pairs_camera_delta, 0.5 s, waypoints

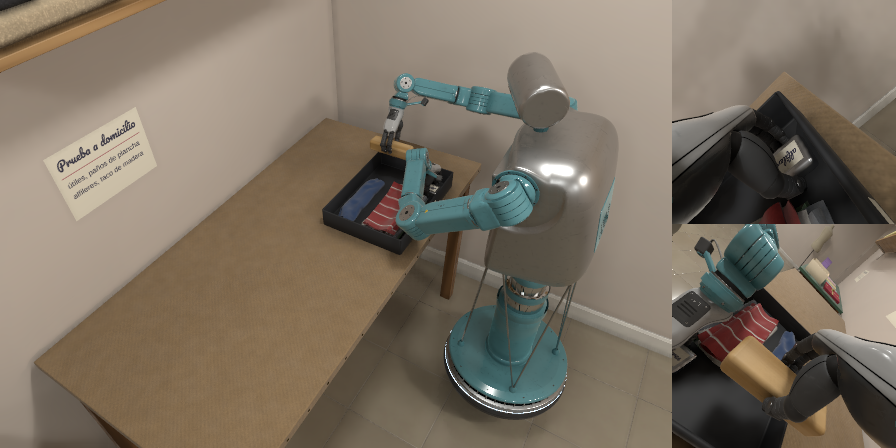R 207 -286 1836, 6 74 68, -55 59 -60, 44, tips 15 19 124, 21 77 125, 4 78 124. L 353 -132 1861, 6 73 68, -55 59 -59, 48, tips 15 -15 125, 21 -78 125, 4 -79 125. Base. Camera 2006, -6 -73 -68

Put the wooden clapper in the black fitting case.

R: position x=+0 y=+0 z=-1 rotation rx=-0.1 ry=-0.4 rz=-0.3 grip=-15 thumb thumb_x=+3 thumb_y=+28 thumb_z=-7 index index_x=-1 index_y=-20 index_z=-4 middle middle_x=+0 middle_y=-8 middle_z=-2 | L: position x=+0 y=+1 z=+0 grip=+9 thumb thumb_x=+0 thumb_y=+5 thumb_z=+0 index index_x=+0 index_y=-4 index_z=+0 middle middle_x=+0 middle_y=-4 middle_z=+0 | base forward=+0 left=+0 turn_left=+0.0
